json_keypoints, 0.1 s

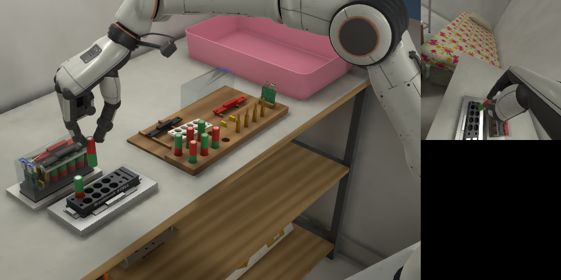R 610 425 968, 0 3 -100, 7 100 3, 3, tips 19 50 176, 23 83 178, 10 64 89, -14 61 79, -31 59 72. Camera -343 787 1604, 70 -47 -54, -54 -84 4
{"arm": {"points": [609.8, 420.9, 1087.9, 608.9, 413.8, 967.6, 610.4, 436.4, 968.4], "thumb": [19.4, 49.7, 175.9], "index": [22.8, 83.4, 178.1], "middle": [9.6, 63.9, 89.0], "ring": [-14.2, 60.8, 79.4], "little": [-31.0, 58.9, 72.2]}}

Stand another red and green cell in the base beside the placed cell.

{"arm": {"points": [605.3, 438.5, 1052.4, 603.9, 433.6, 932.1, 603.7, 453.6, 932.9], "thumb": [20.9, 61.2, 172.3], "index": [23.7, 72.2, 173.9], "middle": [9.5, 63.9, 89.6], "ring": [-14.4, 61.3, 79.1], "little": [-30.4, 58.9, 72.2]}}
